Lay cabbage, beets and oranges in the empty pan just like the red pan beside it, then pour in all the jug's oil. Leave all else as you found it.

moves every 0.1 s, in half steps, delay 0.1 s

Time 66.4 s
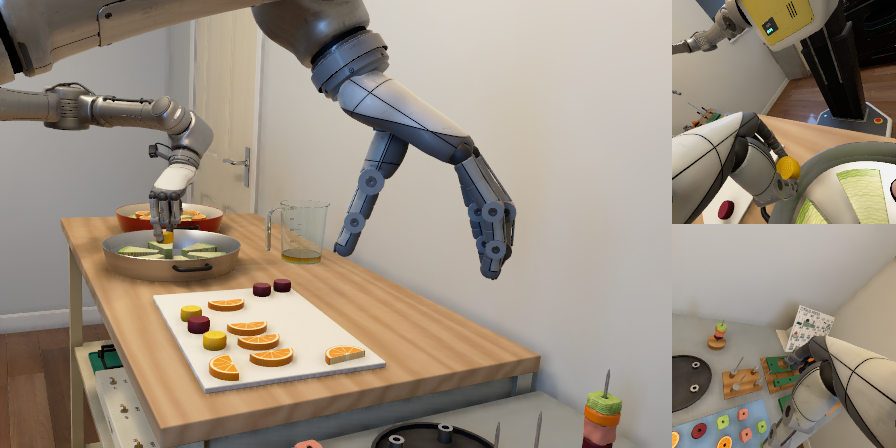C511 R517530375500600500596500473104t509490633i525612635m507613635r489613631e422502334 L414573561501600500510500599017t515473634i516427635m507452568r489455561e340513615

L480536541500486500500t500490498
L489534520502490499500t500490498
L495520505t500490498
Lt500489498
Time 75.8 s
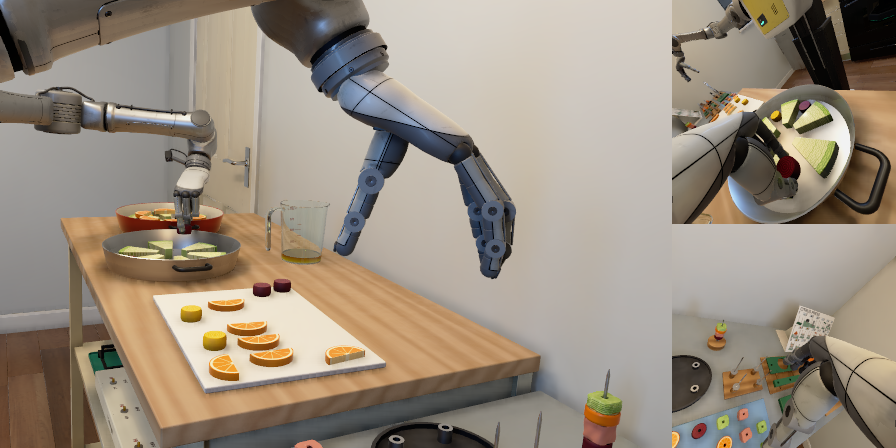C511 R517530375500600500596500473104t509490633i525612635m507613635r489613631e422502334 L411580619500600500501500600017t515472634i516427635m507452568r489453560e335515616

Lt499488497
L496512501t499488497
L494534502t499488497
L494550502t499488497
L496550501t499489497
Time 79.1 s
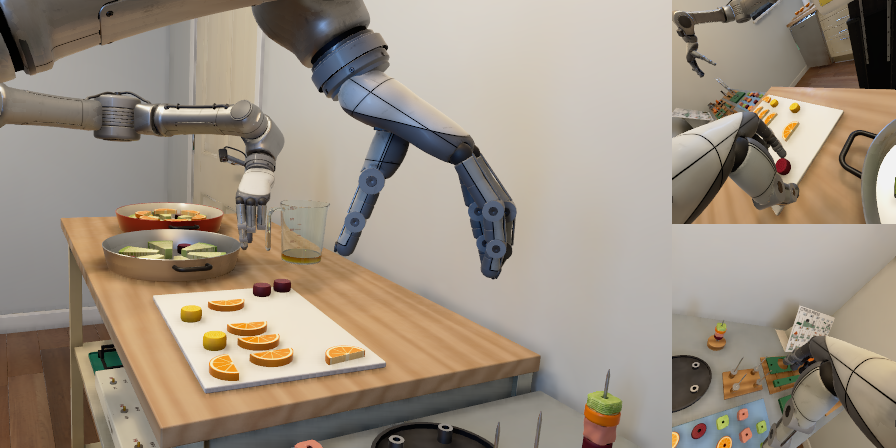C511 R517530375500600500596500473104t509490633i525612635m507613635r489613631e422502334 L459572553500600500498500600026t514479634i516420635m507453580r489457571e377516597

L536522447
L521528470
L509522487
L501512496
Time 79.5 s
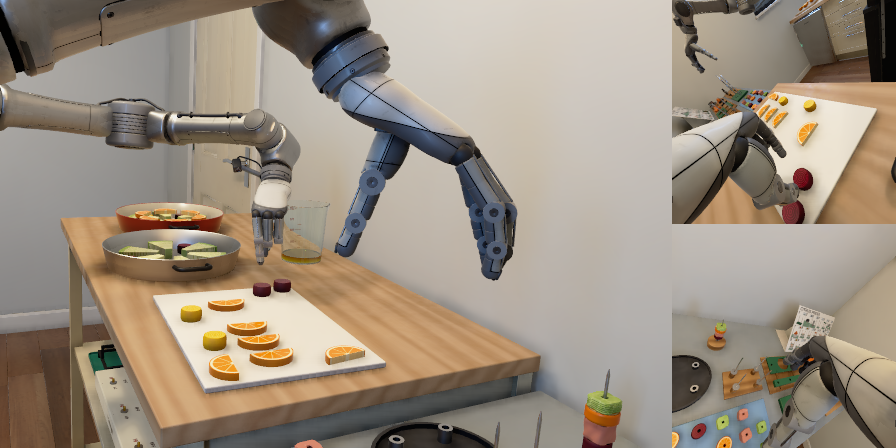C511 R517530375500600500596500473104t509490633i525612635m507613635r489613631e422502334 L468576541500600500497500600026t514479634i516420635m507453580r489457571e386519588

hold
hold
hold
L496498501
hold
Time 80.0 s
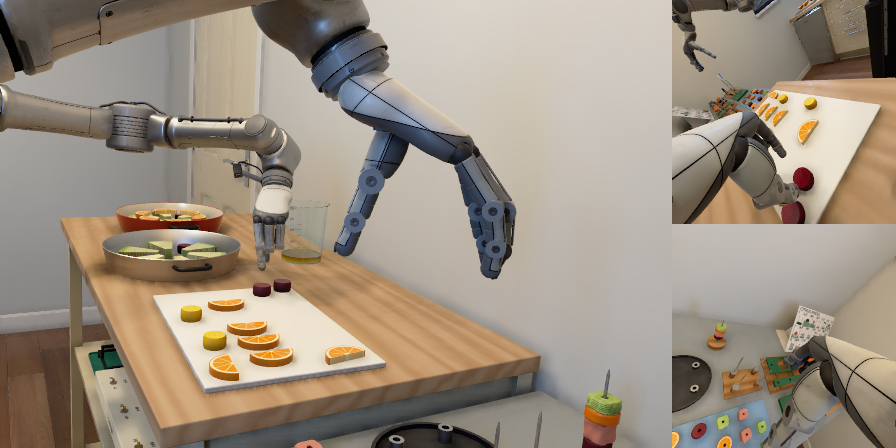C511 R517530375500600500596500473104t509490633i525612635m507613635r489613631e422502334 L468578541500600500497500600026t514479634i516420635m507453580r489457571e387521588

L494498502
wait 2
L496498501
hold
L496502501
L498520501501500502500
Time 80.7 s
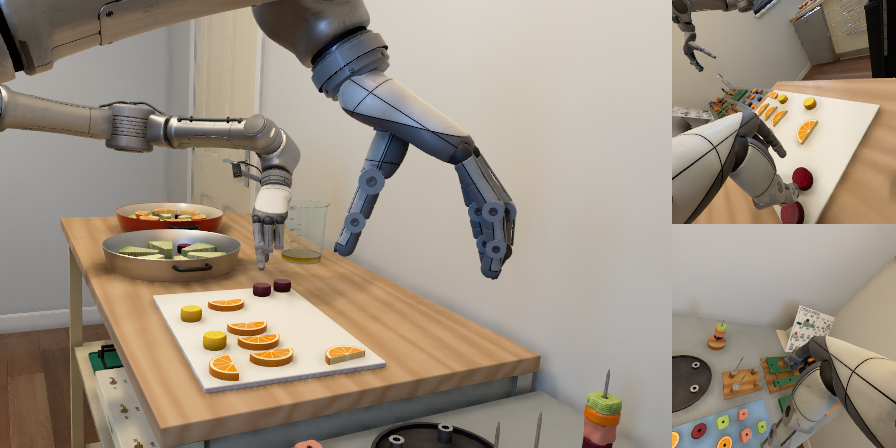C511 R517530375500600500596500473104t509490633i525612635m507613635r489613631e422502334 L468578541500600500497500600026t514479634i516420635m507453580r489457571e386521588

L500540500e510516485
L498552501
L499548502502498499500t500498500i500501500
L496538501t501495500i500505500
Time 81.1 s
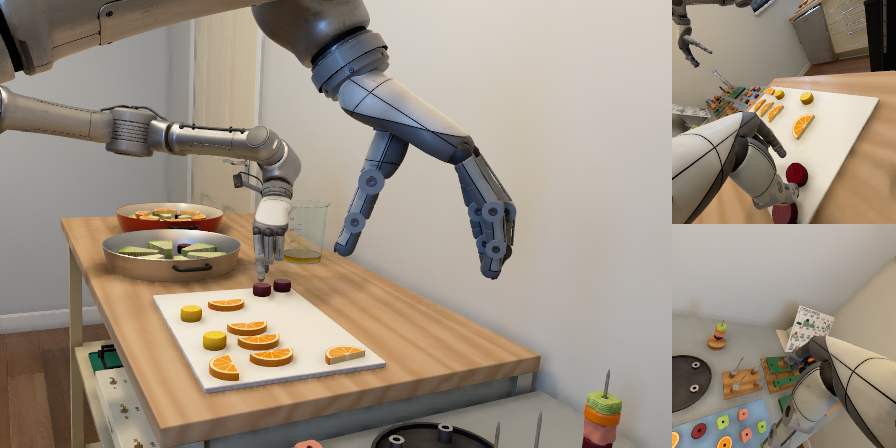C511 R517530375500600500596500473104t509490633i525612635m507613635r489613631e422502334 L468585541499600500497500600026t514479634i516420635m507453580r489457571e387523587

L496526501
L496514501t501495500i500505500
L498504501t501496500i500505500
Li500505500
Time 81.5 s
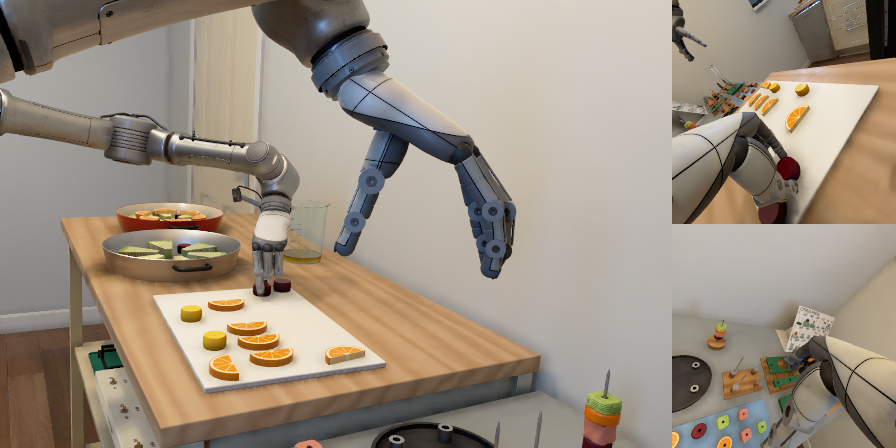C511 R517530375500600500596500473104t509490633i525612635m507613635r489613631e422502334 L468591541499600501497499600018t515473634i516425635m507453580r489457571e387527586

L498496501i501503499
L496482501t500493498i501507498m500500498r500500498
L496464501t501489497i502510497m500500496r500500497
L491440504t501489497i501510498r500500497
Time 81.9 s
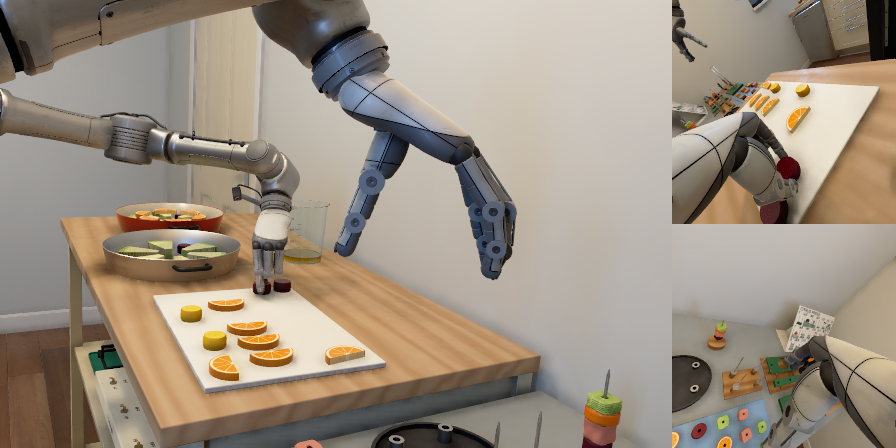C511 R517530375500600500596500473104t509490633i525612635m507613635r489613631e422502334 L468589541499600501497499600017t515473634i517427635m507452579r489456570e387527586

L483424513500502500500t501489498i501511498m500500497r500500497e492458517
L463422533t501489498m500500497r500500497e474456534
L442432553t500489498m500500497r500500497e451462550
L423458570498502501500t501489497m500500497r500500497e431476560
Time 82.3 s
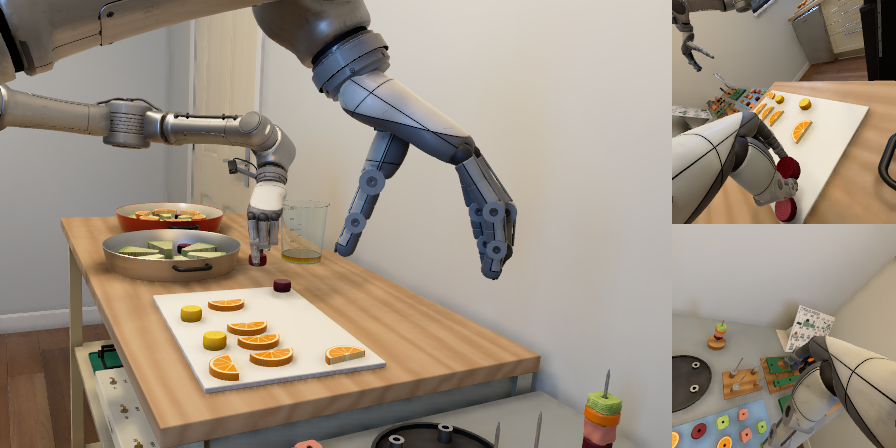C511 R517530375500600500596500473104t509490633i525612635m507613635r489613631e422502334 L462574547500600501497499600017t515472634i516427635m507452574r489456566e380517594

L417480576t501489497m500500497r500499497
L413494577t501489497m500500497r500499497
L413498577t501489498m500500497
L413500577t501489498m500499497r500499498
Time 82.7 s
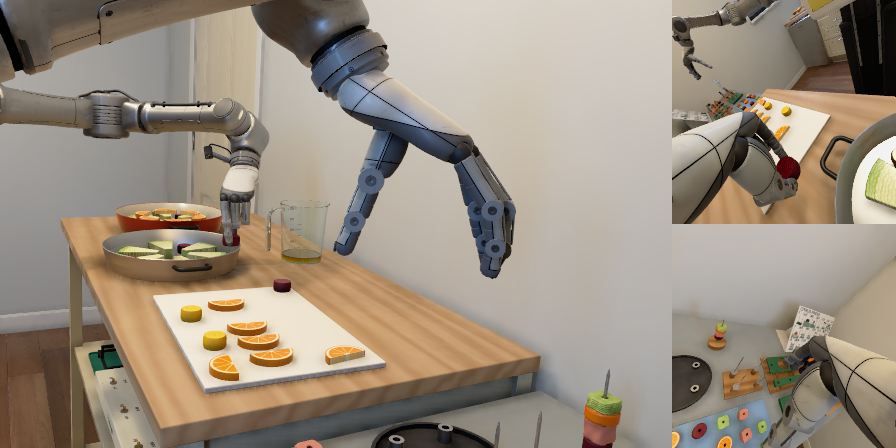C511 R517530375500600500596500473104t509490633i525612635m507613635r489613631e422502334 L447571560501600501498499600017t515472634i516427635m507452570r489455562e368515603

L411500579501502502500t501489498e419488538
L411498579t501489497r500499499e421484531
L411500579t501489497r500499499e421488529
L413504579499502502500t501489497e425492522
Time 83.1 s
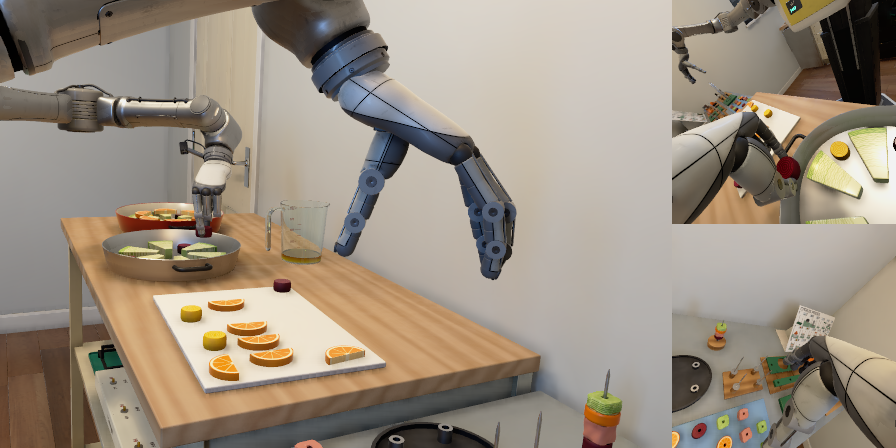C511 R517530375500600500596500473104t509490633i525612635m507613635r489613631e422502334 L430570576500600501499499600017t515472634i516427635m507451568r489454561e349513612

L415512576t501490498e425496520
L427516567500502500500t501490498e437492513
L438532554t501490498
L462534537t501489498
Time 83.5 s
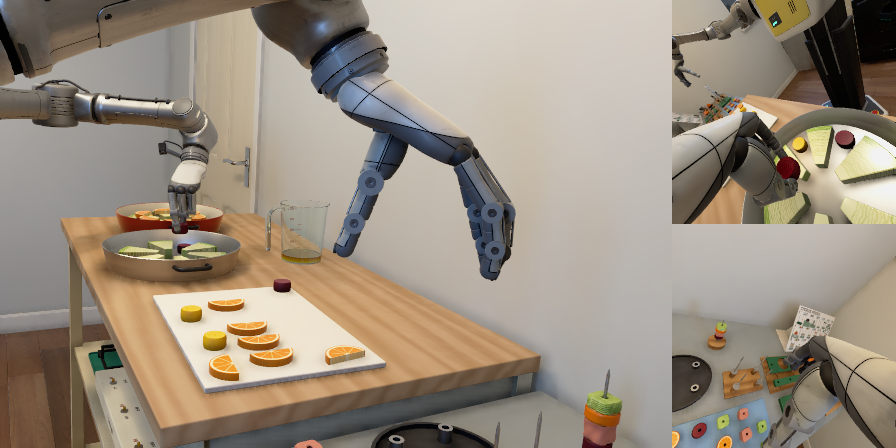C511 R517530375500600500596500473104t509490633i525612635m507613635r489613631e422502334 L412575591500600500500500600017t515472634i516427635m507451568r489454560e331511616

L478534520t501489498
L491522506t501489498
Lt501489497
Lt501489497
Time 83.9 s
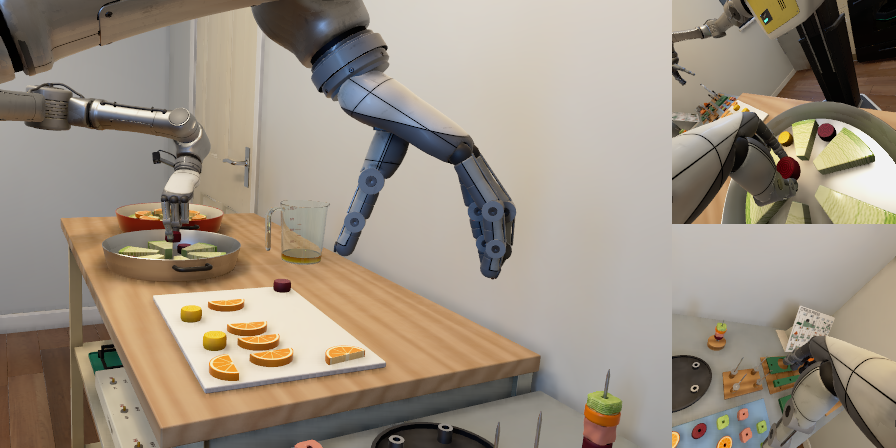C511 R517530375500600500596500473104t509490633i525612635m507613635r489613631e422502334 L410580594500600500500500600017t515472634i516427635m507451568r489454560e329513617

Lt501489497
L498502501t501489498
L498524501500502500500t501489498
L500546500498502501500t501489498
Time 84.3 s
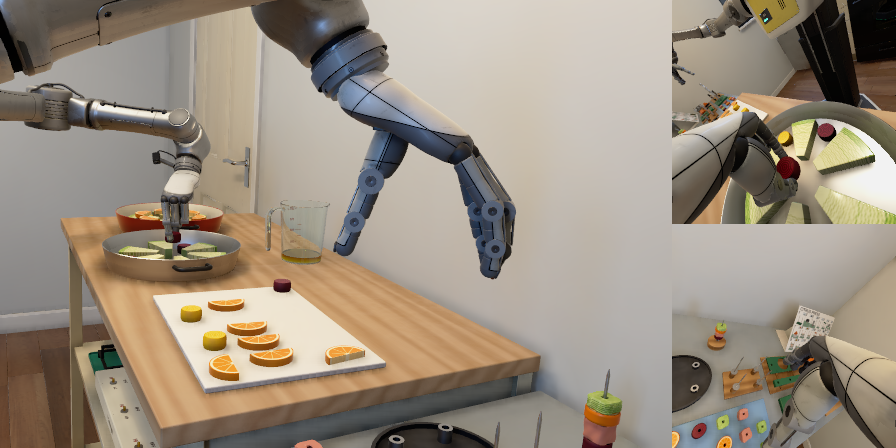C511 R517530375500600500596500473104t509490633i525612635m507613635r489613631e422502334 L410580594500600501500499600017t515472634i516427635m507451568r489454560e329513617

L500554500t501489498
L498546501t501489498
L496534501t501489497
L498520501t500492498i501508498
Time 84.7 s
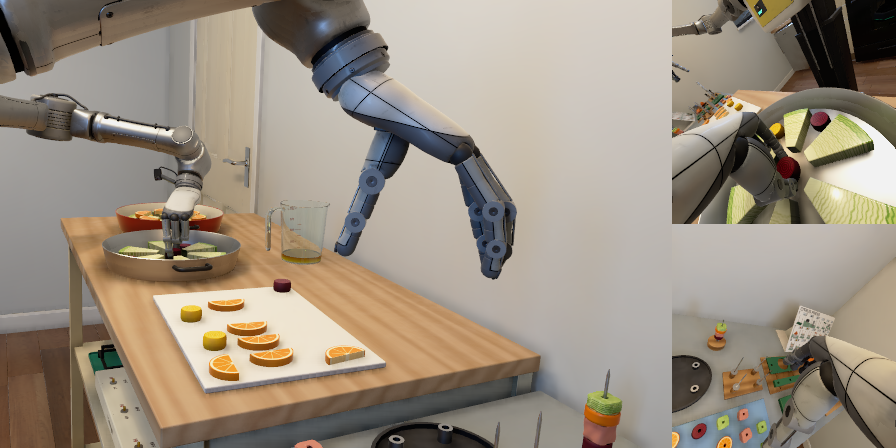C511 R517530375500600500596500473104t509490633i525612635m507613635r489613631e422502334 L410591594499600500501500600017t515472634i516427635m507451568r489454560e331520616

L498510501t500497499i500503499
L498504501t500501500i500499500
hold
L498494499t500501500i500499500
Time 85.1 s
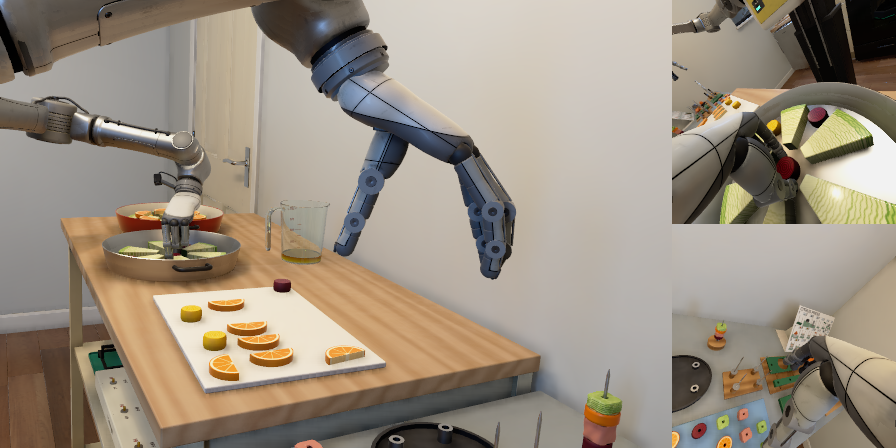C511 R517530375500600500596500473104t509490633i525612635m507613635r489613631e422502334 L410593594499600500501500600019t515474634i516425635m507451568r489454560e331521616

L498482499t500501500i500499500
L498466501t499503500i500497500
L499442496i500497500e499466502
L502424485t500501500i500498500m500501505r500502505
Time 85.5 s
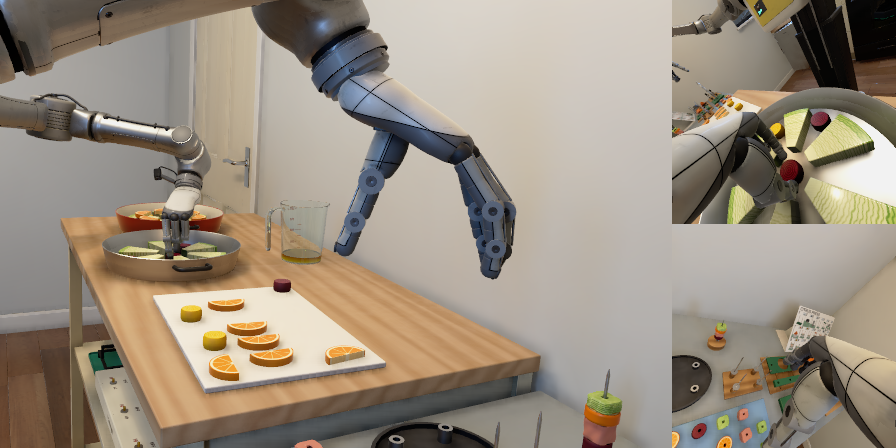C511 R517530375500600500596500473104t509490633i525612635m507613635r489613631e422502334 L410586594499600500501500600023t514476634i516423635m507451568r489454560e330517616

L511420462t499502500i500497500m500501506r500503507
L520432435500498500500m499500506r500503507
L526452412m499500507r500501506
L532474401r500500504
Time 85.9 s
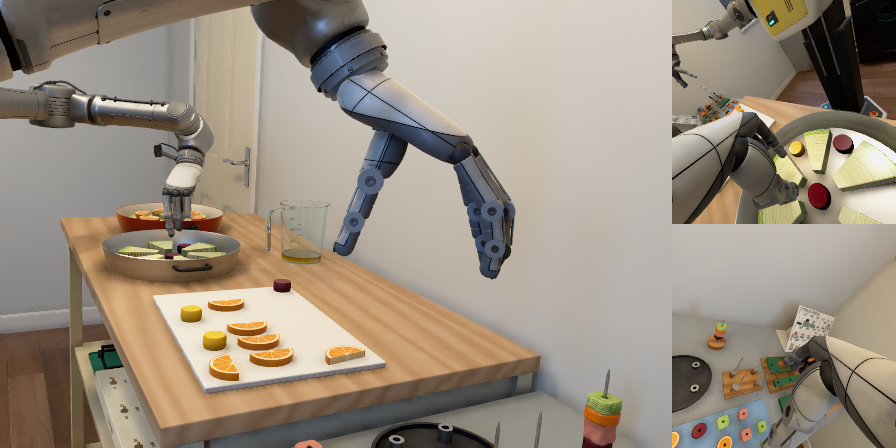C511 R517530375500600500596500473104t509490633i525612635m507613635r489613631e422502334 L414573584500600501500499600026t514478634i516420635m507452574r489457567e331512616

L531490397m500501504r500499503e549502491
L533496396m500500502
L533498396m500500502r500500501
L533500396498498499500
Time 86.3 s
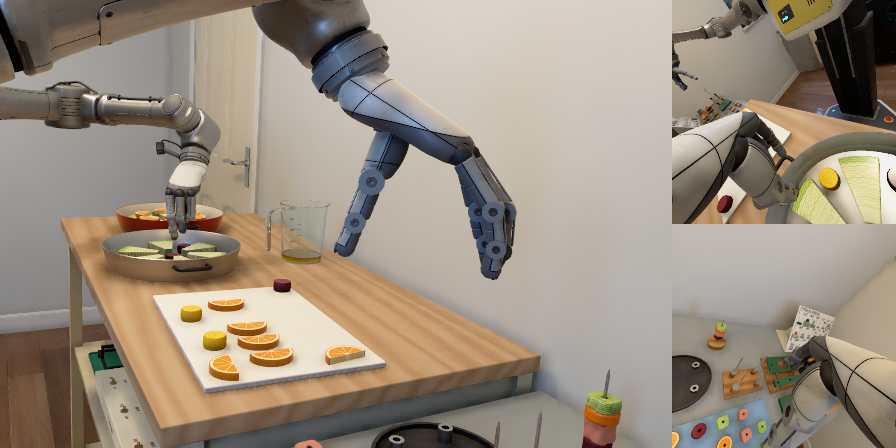C511 R517530375500600500596500473104t509490633i525612635m507613635r489613631e422502334 L421571563499600501500499600026t514478634i516419636m507453579r489456571e341512615

L531500397
L530500395e569508473
L532498394
L533498396499498498500
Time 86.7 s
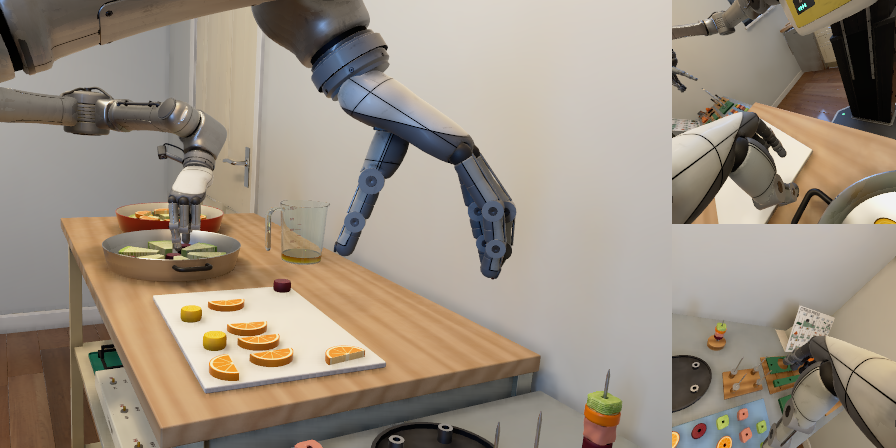C511 R517530375500600500596500473104t509490633i525612635m507613635r489613631e422502334 L428571541499600500499500600026t514478634i516419636m507453580r489457571e354515610

L533500396
L533500396
L533500396e579504448
L531504399
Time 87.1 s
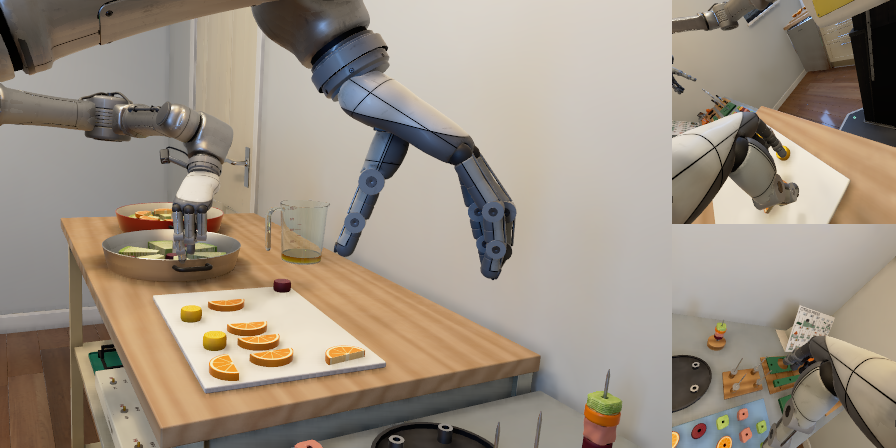C511 R517530375500600500596500473104t509490633i525612635m507613635r489613631e422502334 L436571517499600500499500600026t514478634i516419636m507453580r489457571e373516599

L528512410499498498500
L523520424
L516524450
L507526473
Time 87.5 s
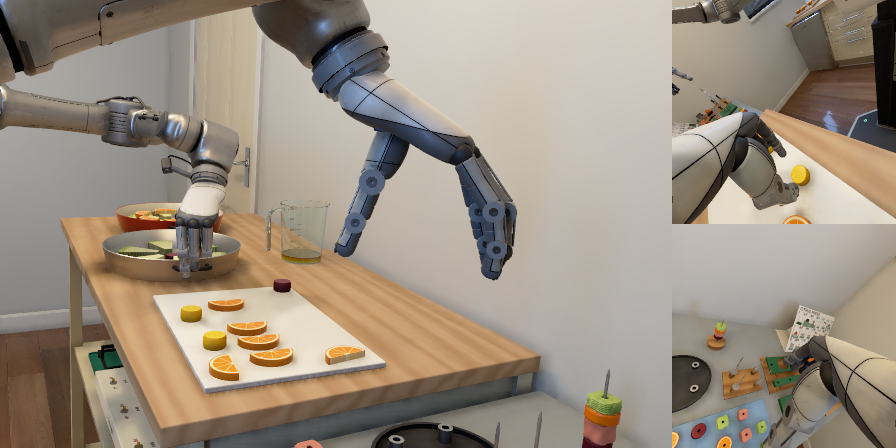C511 R517530375500600500596500473104t509490633i525612635m507613635r489613631e422502334 L441575501499600501498499600026t514478634i516419636m507453580r489457571e385519590

L502518491
hold
L496500501
hold
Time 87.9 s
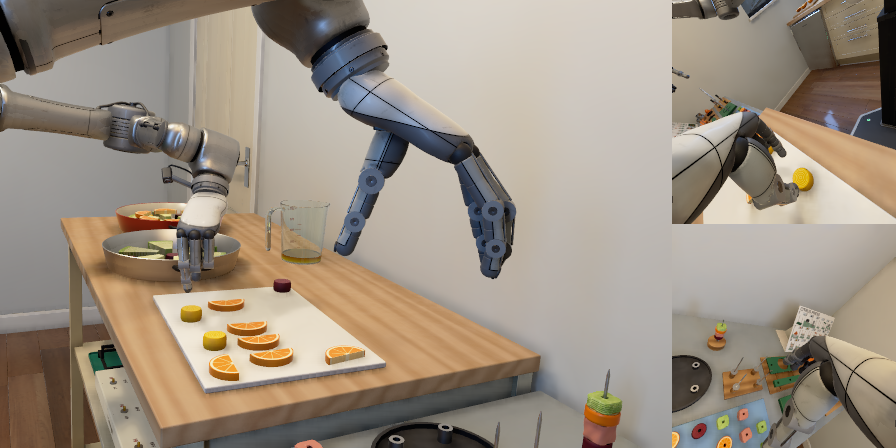C511 R517530375500600500596500473104t509490633i525612635m507613635r489613631e422502334 L442578500500600500498500600026t514478634i516419636m507453580r489457571e385521589

L498502501
L499522502
L499542502
L499554502
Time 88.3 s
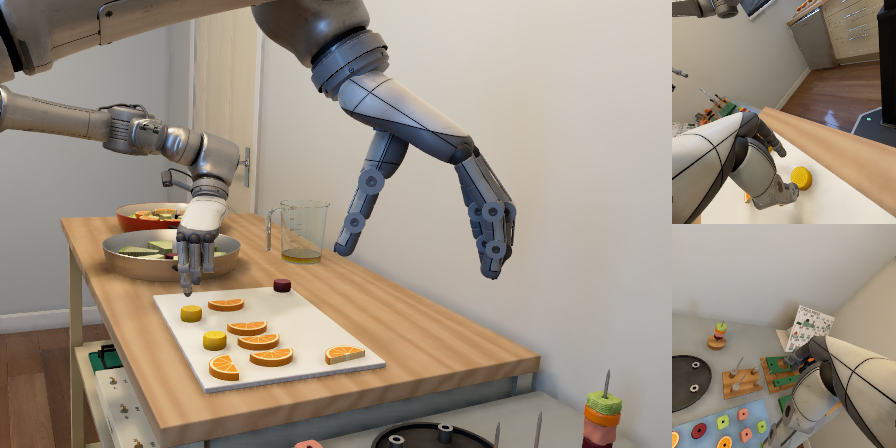C511 R517530375500600500596500473104t509490633i525612635m507613635r489613631e422502334 L442582500500600500498500600026t514478634i516419636m507453580r489457571e385524589

L499550502t500499500i500502500
L498538501t501495500i500505500e500520494
L496526501e501510496
L496514501i500505500
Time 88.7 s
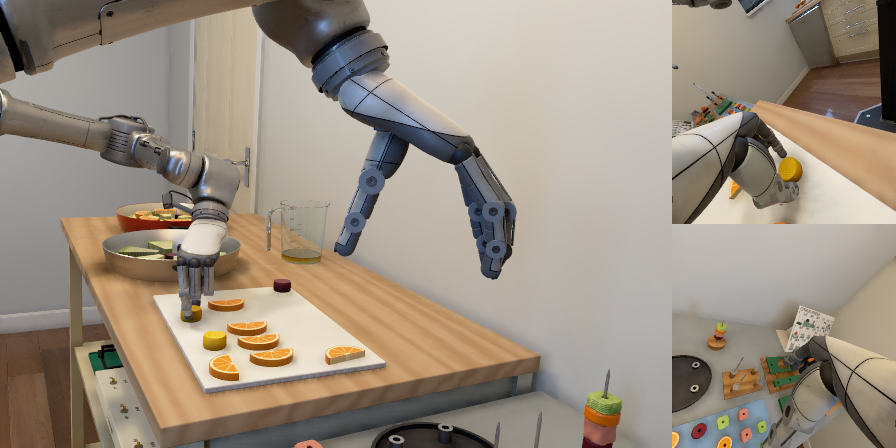C511 R517530375500600500596500473104t509490633i525612635m507613635r489613631e422502334 L442590500500600500498500600022t514476634i516422636m507453580r489457571e385528588

Lt501497500i500506500
L498500501t501497500i500506500
L498496501t500501500i500502500
L498482501t500496499i500505498m500500499r500500499
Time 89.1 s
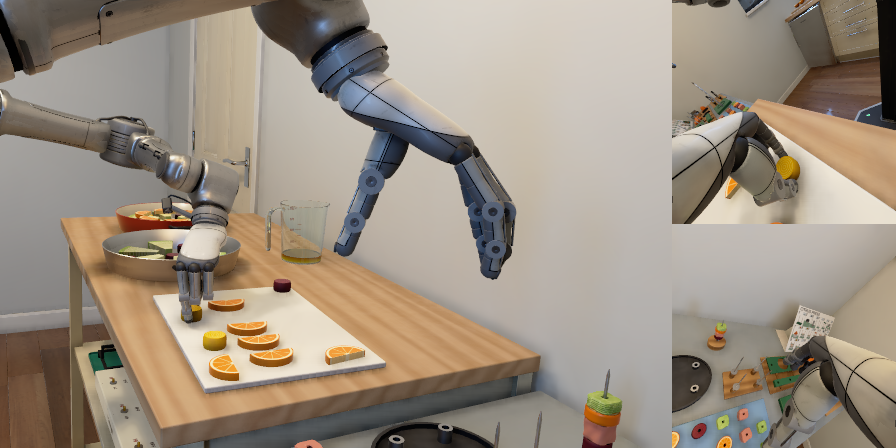C511 R517530375500600500596500473104t509490633i525612635m507613635r489613631e422502334 L442591500500600500498500600018t515474634i516426636m507453580r489457571e385529588

L497462503500498500500t500491498i501509497m500500497r500500497
L494436508500490500500t501488497i501511497
L487420520500484500500t501488498m500500496r500500497
L473422546499478498500t501488498m500500497r500500497
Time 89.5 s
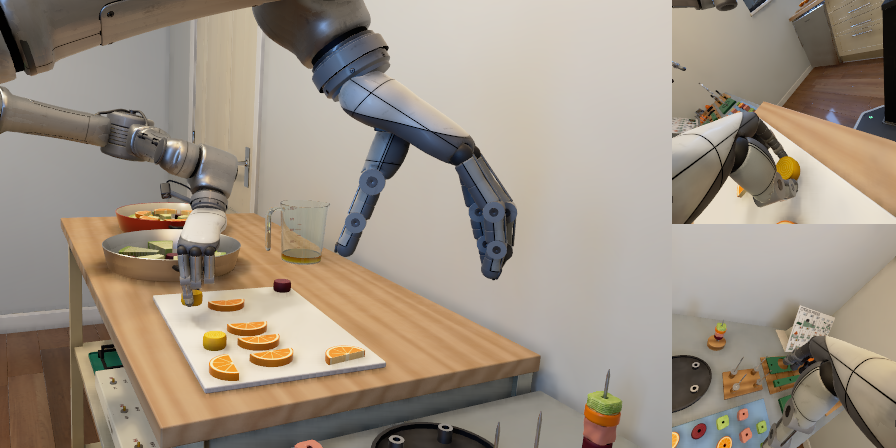C511 R517530375500600500596500473104t509490633i525612635m507613635r489613631e422502334 L441580502500600500492500600017t515473634i516427635m507453577r489457568e383522591

L460438575498476501500t501489498m500500497r500500497
L449462596498474501500t501489498m500500497r500500497e411464569
L445482606500474500500t501489498m500500497r500499497
L444496608501474502500t501489498m500500497r500499497
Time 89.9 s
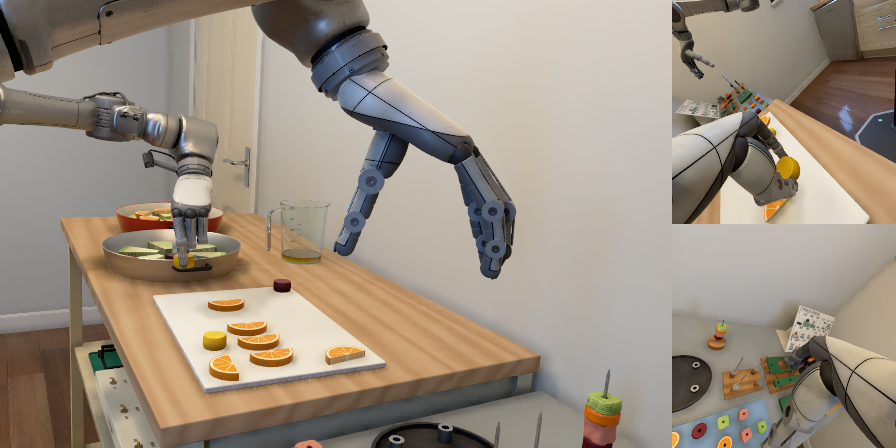C511 R517530375500600500596500473104t509490633i525612635m507613635r489613631e422502334 L434572517501600500476501597017t515473634i516427635m507453573r489457565e370516601

L445500606501474502500t501489498m500500497r500499497
L445500606501474502500t501489497m500500497
L444498608500474500500t501489497m500499497r500499498
L444500608500474500500t500489497
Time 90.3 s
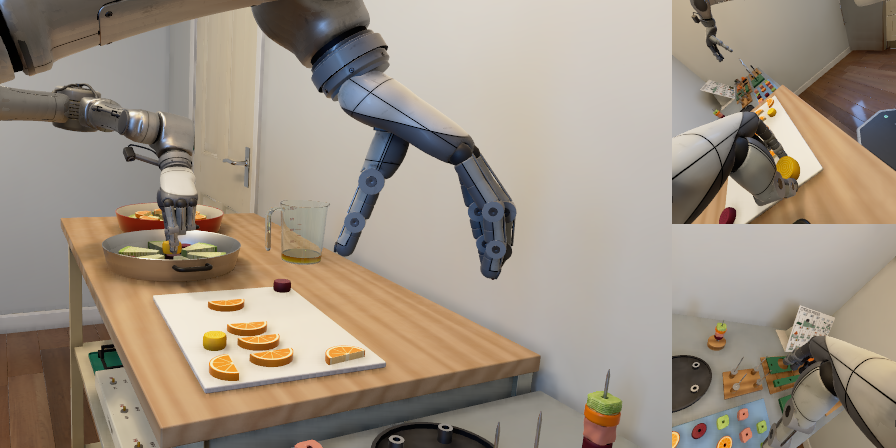C511 R517530375500600500596500473104t509490633i525612635m507613635r489613631e422502334 L421571541500600500456501590017t515472634i516427635m507453569r489455561e341512615

Re502498501 L444500608500474500500t500490498r500498499e391466518
L445500606501476502500t500490498m500499499
L445500606501474502500t500489498
L445500606501474502500t500489498
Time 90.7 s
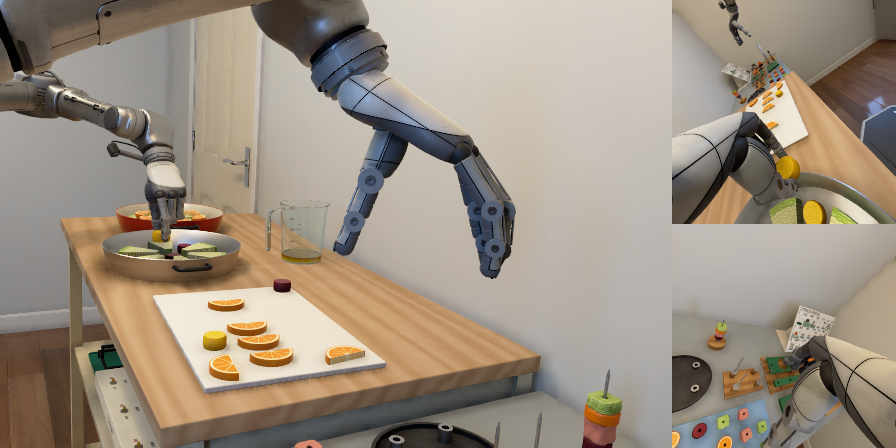C511 R517530375500600500596500473104t509490633i525612635m507613635r489613631e422502334 L412572560501600499443501582017t515473634i516427635m507451568r489453560e323506617

L445500606501474502500t500489498
L446498607500474500500t500489497
L444500608502474499500t500489497
L443502606502474501500t500489497
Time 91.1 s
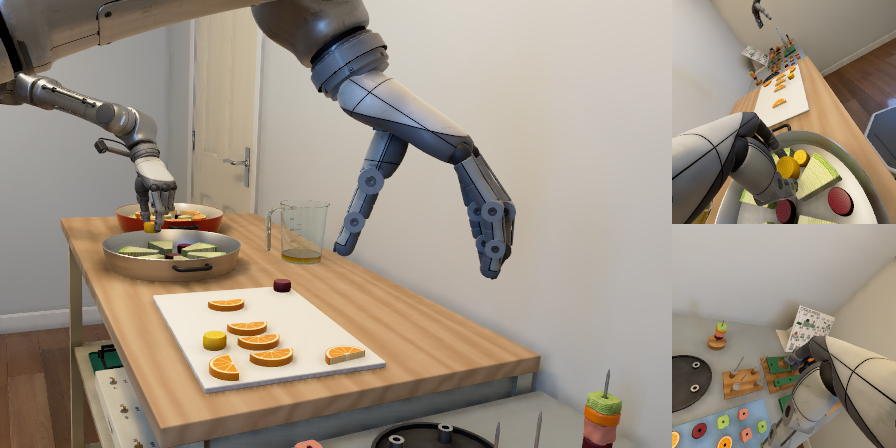C511 R517530375500600500596500473104t509490633i525612635m507613635r489613631e422502334 L399572585501600499426501568017t515472634i516427635m507451568r489453560e299497615

L447508603501476502500t500489498
L452518591500478500500t500489498
L462530574500480500500t500489498
L475536548501484502500t500489498
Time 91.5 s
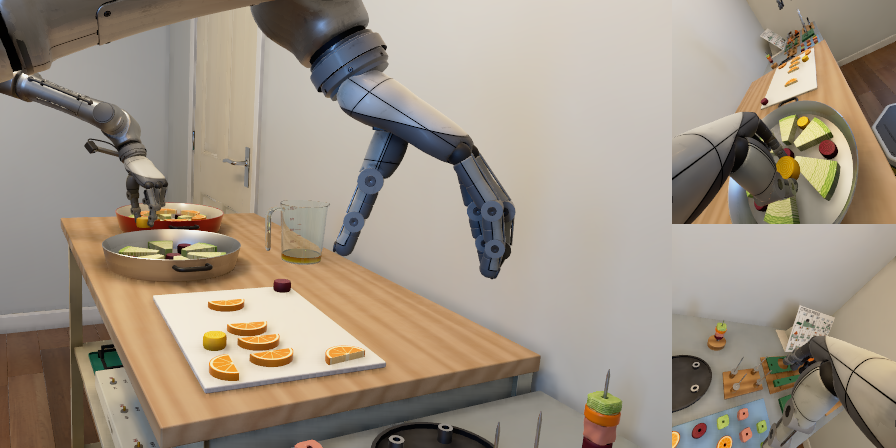C511 R517530375500600500596500473104t509490633i525612635m507613635r489613631e422502334 L390575604501600499416501555017t515473634i516427635m507451568r489453560e289493611

L486536524502488501500t500489497
L494522508502494499500t500489497
Lt500489497
Lt499489498
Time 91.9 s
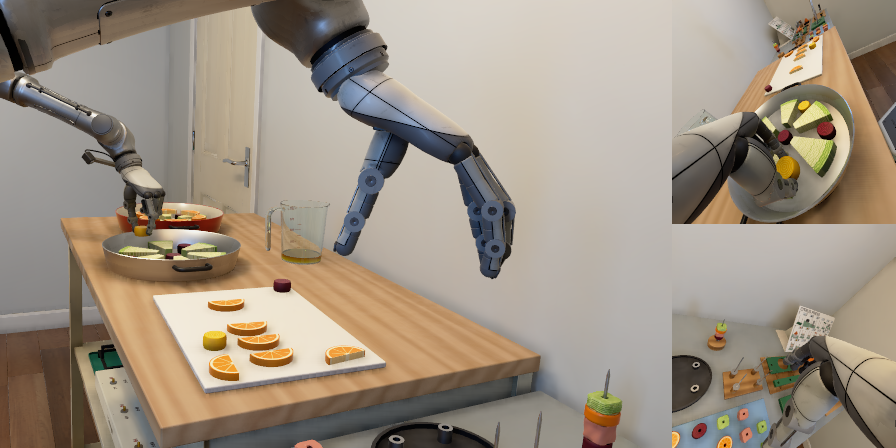C511 R517530375500600500596500473104t509490633i525612635m507613635r489613631e422502334 L388580607500600500414500550017t515472634i516427635m507451568r489453560e289495611

Lt499489498
Lt499489498
Lt499489497
Lt499489497
L500500500t499489497
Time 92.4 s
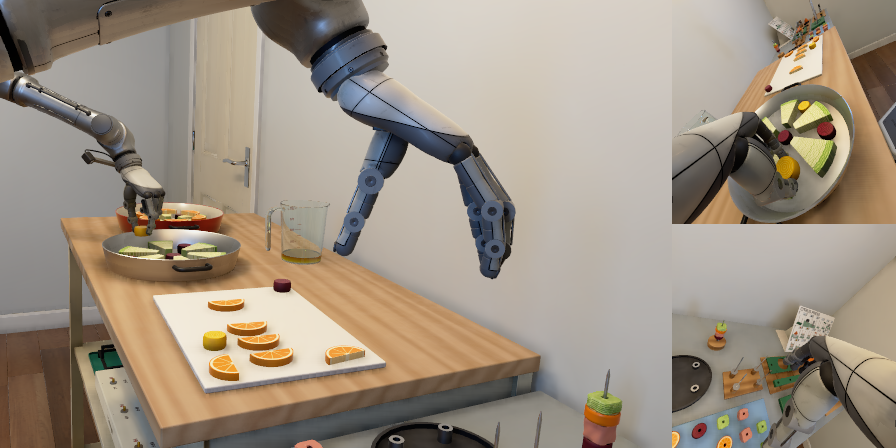C511 R517530375500600500596500473104t509490633i525612635m507613635r489613631e422502334 L388580607500600500414500550017t515472634i516427635m507451568r489453560e288495611

Lt499489498
Lt499489498
L498498499t499489498
Lt499489497
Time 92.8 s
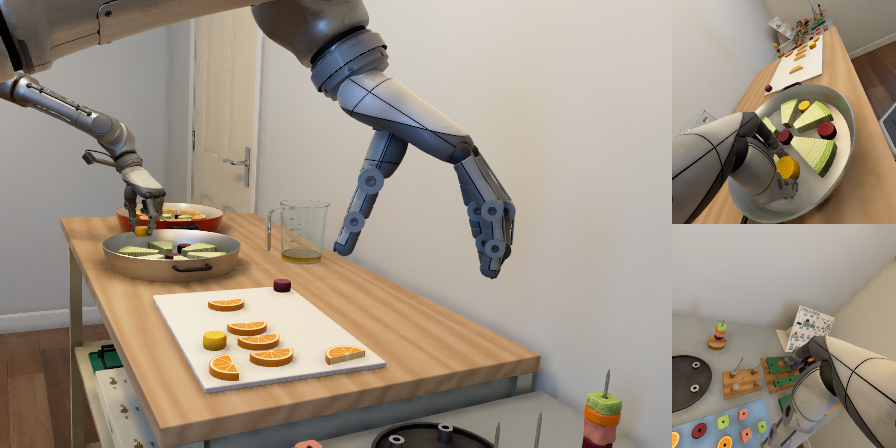C511 R517530375500600500596500473104t509490633i525612635m507613635r489613631e422502334 L388581607500600500414500550017t515473634i516427635m507451568r489453560e289495612

L498510499t499489497e507502502
L498534499t499489497e516512506
L498548499t499489497
L498548499t499489498
L498536501t499489498
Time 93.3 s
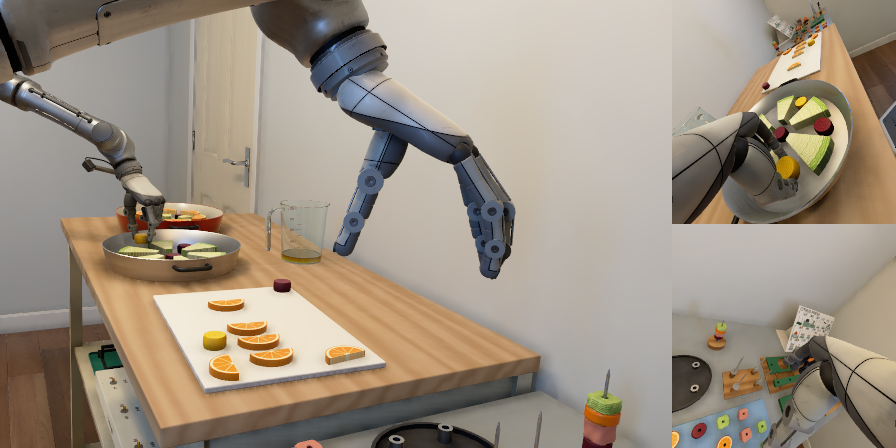C511 R517530375500600500596500473104t509490633i525612635m507613635r489613631e422502334 L389588607500600500414500550017t515472634i516427635m507451568r489453560e291498613

L498524501502500499500t499489498
L498514499t499494499i501505499
L498506499t500500499i500500501
Li500499500
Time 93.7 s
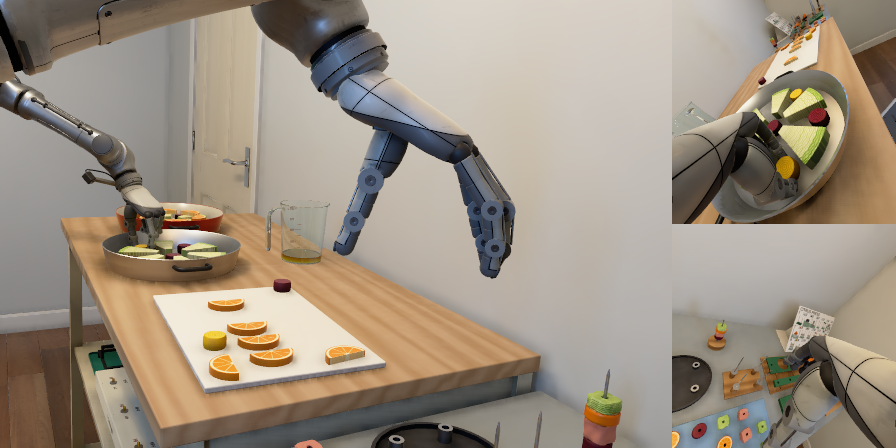C511 R517530375500600500596500473104t509490633i525612635m507613635r489613631e422502334 L389592607500600500414500550018t515473634i516427635m507451568r489453560e292500613

Lt500501500
L498488501t500501500i500500499
L498474501t500501500i500499499
L499450498t500503500i500497500
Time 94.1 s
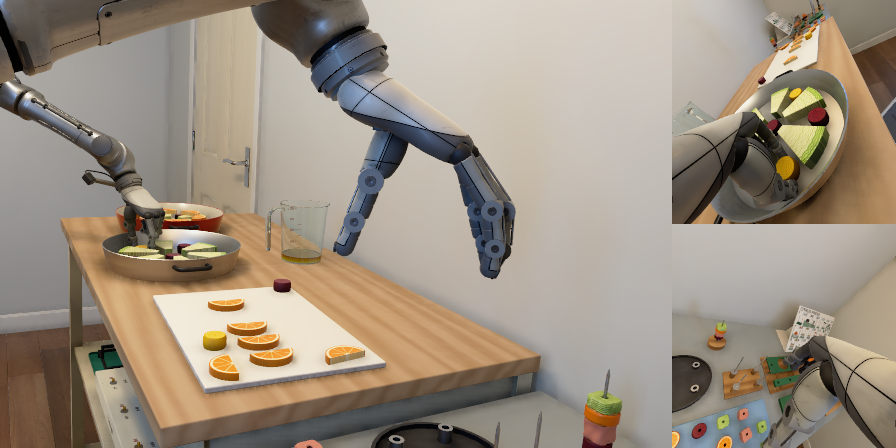C511 R517530375500600500596500473104t509490633i525612635m507613635r489613631e422502334 L389592607500600500414500550020t514474634i516425635m507451568r489453560e292499613

L506428490500502500500
L520418474500504500500t499503500i500496500m500501505r500502505
L541424452500506500500i500497500m500502508
L558444431m500501509r500501506
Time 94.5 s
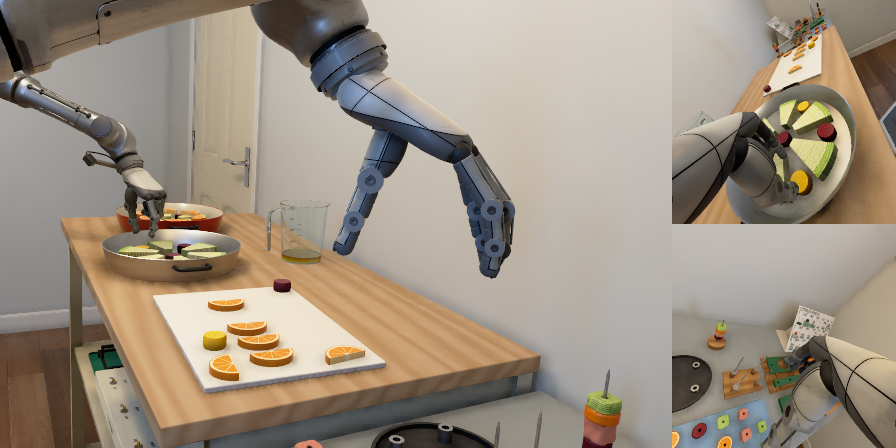C511 R517530375500600500596500473104t509490633i525612635m507613635r489613631e422502334 L391577603500600501415500552025t514477634i516421635m507452570r489455563e291494612

L570468419498504501500m500501507r500501506
L572486413498504501500m500500505r500501505e574530520
L571496409500506500500r500501504e579532518
L568498405
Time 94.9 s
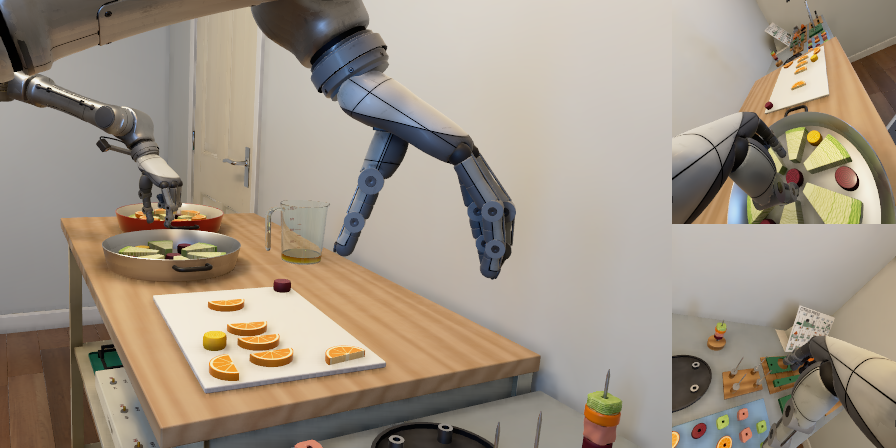C511 R517530375500600500596500473104t509490633i525612635m507613635r489613631e422502334 L406571587499600500416499555025t514478634i516420635m507453579r489456570e305499616

L566500404499504498500
L563498403499504498500
L561500401499506498500
L559500402
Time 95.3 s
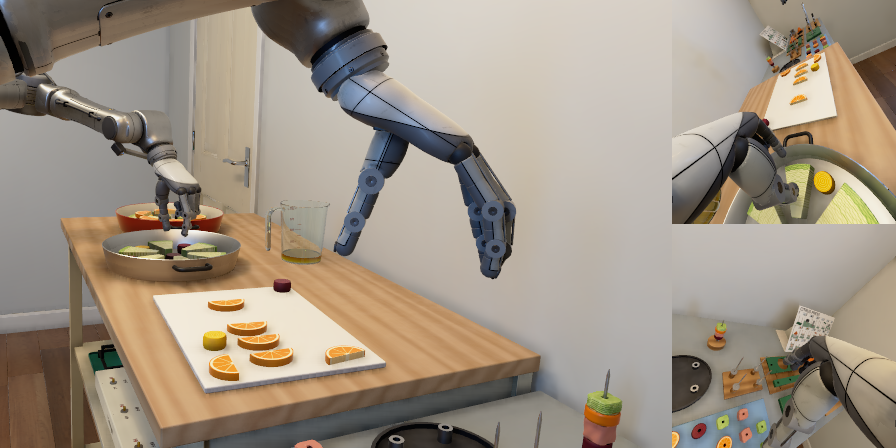C511 R517530375500600500596500473104t509490633i525612635m507613635r489613631e422502334 L420571567499600501418499557026t514478634i516420635m507453580r489456571e323508617

L556500400499504498500
L554498399499504498500
L551498397499506498500e604534472
L549498396499506498500e605526466
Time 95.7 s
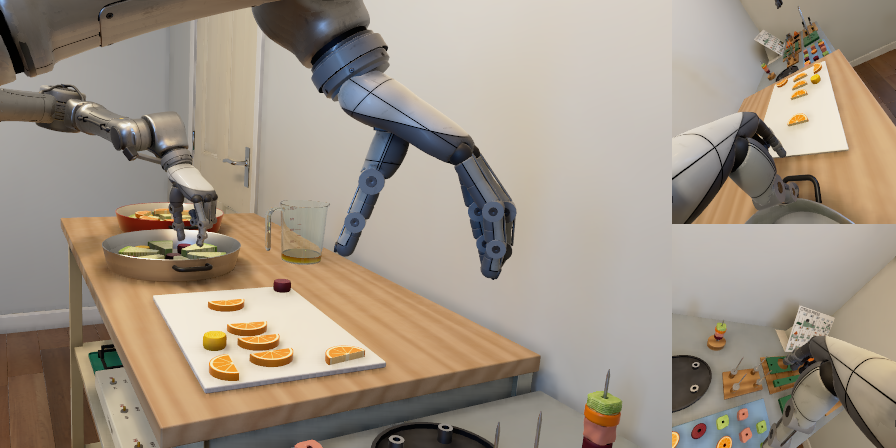C511 R517530375500600500596500473104t509490633i525612635m507613635r489613631e422502334 L431571549499600501420499559026t514478634i516420635m507453580r489456571e339514615

L547498395
L542500394498504499500
L542498394498504499500
L538498393499506498500
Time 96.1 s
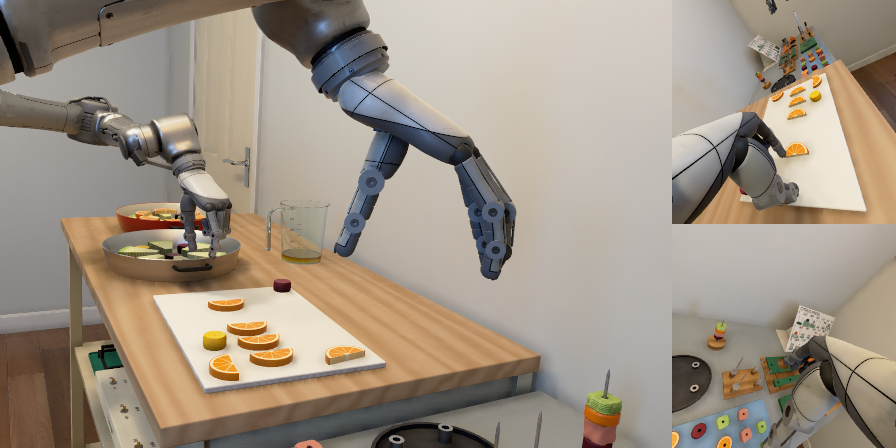C511 R517530375500600500596500473104t509490633i525612635m507613635r489613631e422502334 L441572527499600500422499562026t514478634i516420635m507453580r489456571e360520607

L536498393
L533500390499504498500
L532498388499504498500
L530500388499506498500
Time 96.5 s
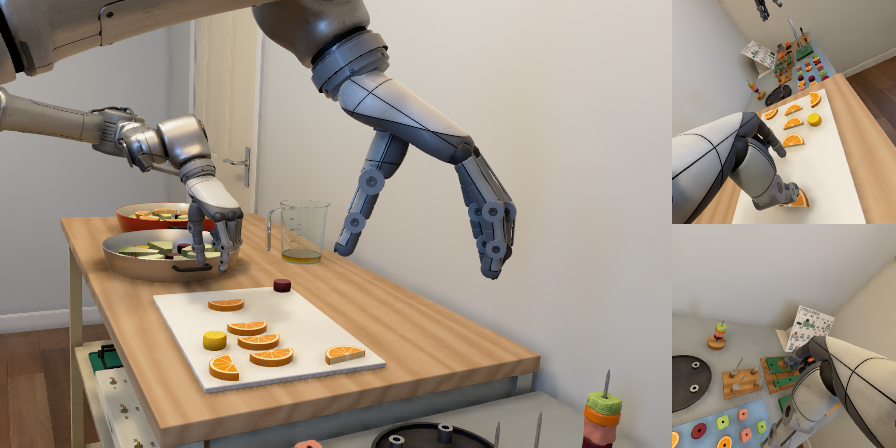C511 R517530375500600500596500473104t509490633i525612635m507613635r489613631e422502334 L450572502499600500424499565026t514478634i516420635m507453580r489456571e384525590

L527500390499506498500e573508417
L522508397e563508419
L517514407499504498500
L513522430
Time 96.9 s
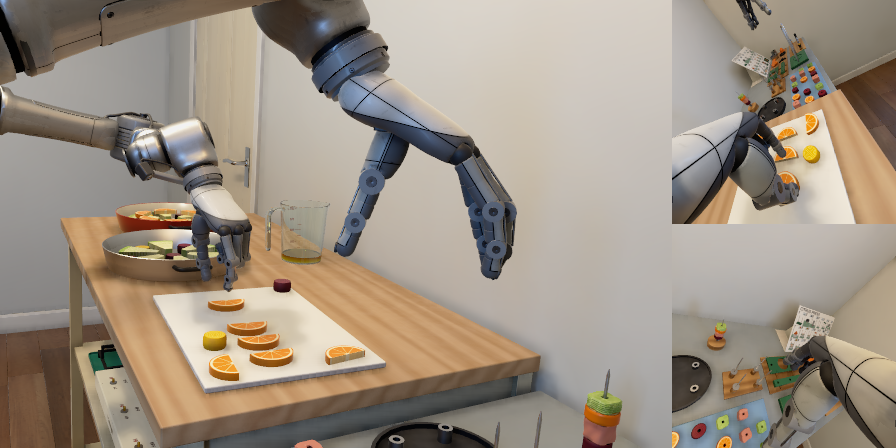C511 R517530375500600500596500473104t509490633i525612635m507613635r489613631e422502334 L456573482499600501426499567026t514478634i516420635m507453580r489456571e395526577

L505526457
L501524481
hold
hold
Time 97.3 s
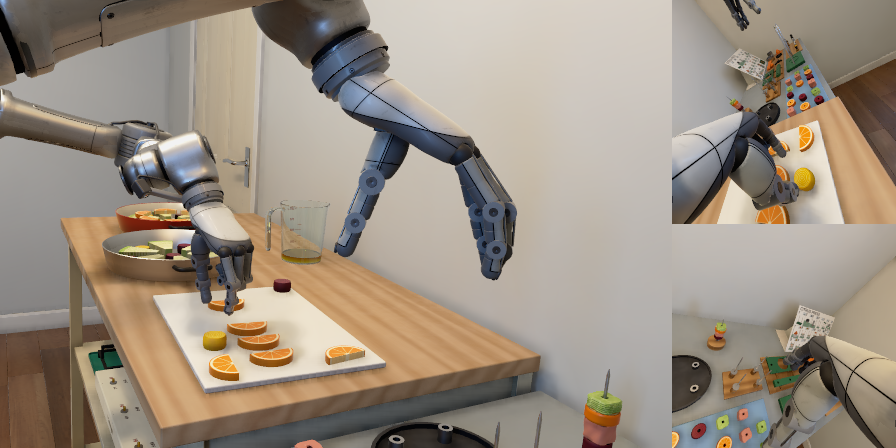C511 R517530375500600500596500473104t509490633i525612635m507613635r489613631e422502334 L458578471500600501427499568026t514478634i516420635m507453580r489456571e399531568

hold
L498498501500502500500
hold
hold
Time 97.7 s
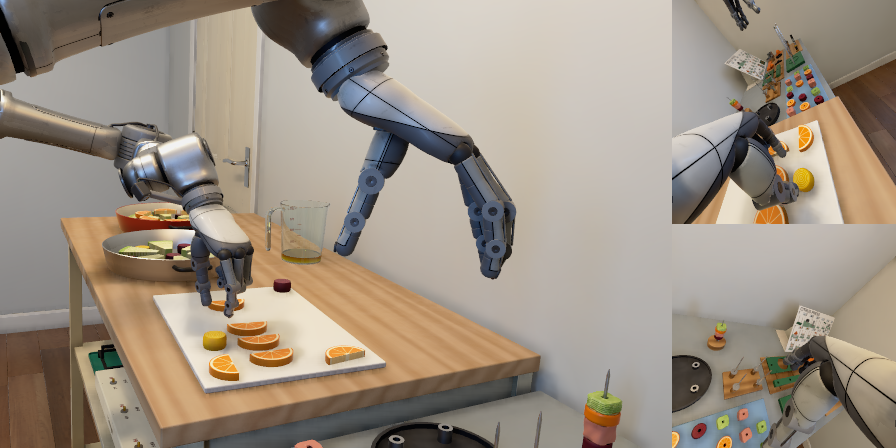C511 R517530375500600500596500473104t509490633i525612635m507613635r489613631e422502334 L458578471500600501427500569026t514478634i516420635m507453580r489456571e399531568

hold
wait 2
L494498502
hold
hold
